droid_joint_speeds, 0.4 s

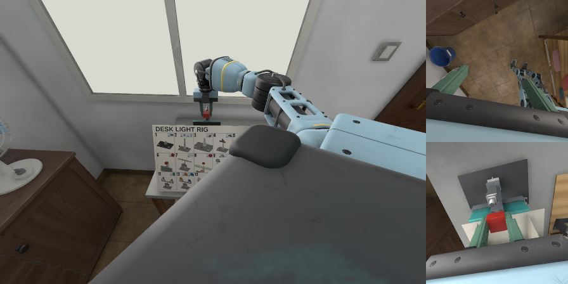R joints 95 53 -85 51 -92 90 47, 536 -536 1023, -2 2 -100, -76 -65 0, 32. L joints 7 116 12 105 117 -91 18, 347 479 1215, 0 0 -100, 0 -100 0, 110. Torso joints 510. Base. Head -49 43. Camera 77 -62 1441, 48 -55 -68, -75 -66 0

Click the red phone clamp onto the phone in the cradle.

[-0.06, 0.08, -0.02, 0.22, -0.06, -0.13, 0.18, 1.00, -0.01, 0.00, 0.00, 0.00, 0.00, 0.00, 0.00, 0.00, 0.000, 0.000, 0.000, 0.000, 0.00, 0.00]
